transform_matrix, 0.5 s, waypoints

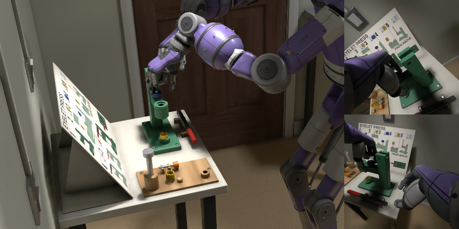R 472 -212 163, 0 47 -88, 100 0 0, 30, tips 15 25 125, 21 69 125, 4 70 125, -12 70 122. L 550 -62 170, 0 0 -100, -100 0 0, 27, tips 15 -19 124, 15 -80 126, 7 -44 74, -10 -40 66. Base. Camera 831 1398 904, -18 -86 -49, -97 24 -7
right matrix: 0.002 1.000 0.001 0.472 0.883 -0.002 0.470 -0.212 0.470 0.000 -0.883 0.163; gripper: 0.030; thumb: 0.015 0.025 0.125; index: 0.021 0.069 0.125; middle: 0.004 0.070 0.125; ring: -0.012 0.070 0.122
left matrix: -0.003 -1.000 0.001 0.550 -1.000 0.003 0.001 -0.062 -0.001 -0.001 -1.000 0.170; gripper: 0.027; thumb: 0.015 -0.019 0.124; index: 0.015 -0.080 0.126; middle: 0.007 -0.044 0.074; ring: -0.010 -0.040 0.066
base: 0.000 0.000 0.000

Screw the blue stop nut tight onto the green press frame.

right matrix: 0.002 1.000 0.002 0.472 0.883 -0.002 0.470 -0.212 0.470 0.000 -0.883 0.163; thumb: 0.015 0.024 0.125
left matrix: -0.003 -1.000 -0.003 0.534 -1.000 0.003 0.002 -0.057 -0.002 0.003 -1.000 0.169; gripper: 0.023; index: 0.015 -0.071 0.124; ring: -0.010 -0.040 0.065
